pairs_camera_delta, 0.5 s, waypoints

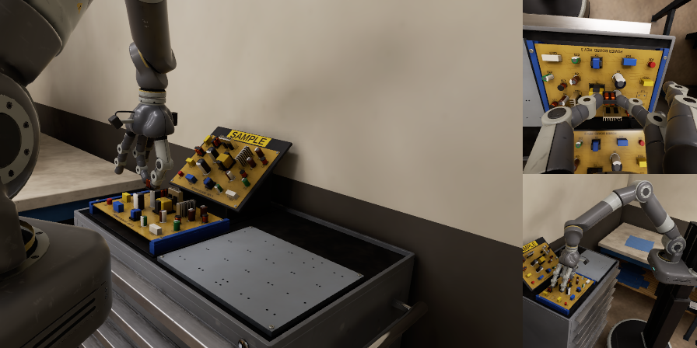R -263 6 977, -10 95 29, -70 -28 65, 20, tips 0 -23 175, 30 98 175, 0 20 178, -30 96 176. Base. Camera 378, 5 -96 -26

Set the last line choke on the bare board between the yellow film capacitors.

position x=-47 y=+7 z=+87 rotation rx=+0.6 ry=+0.0 rz=+0.0 grip=-15 thumb thumb_x=+0 thumb_y=+12 thumb_z=-4 index index_x=+0 index_y=+0 index_z=+0 middle middle_x=+0 middle_y=-18 middle_z=-7 ring ring_x=+0 ring_y=+0 ring_z=+0 | base forward=+0 left=+0 turn_left=+0.0
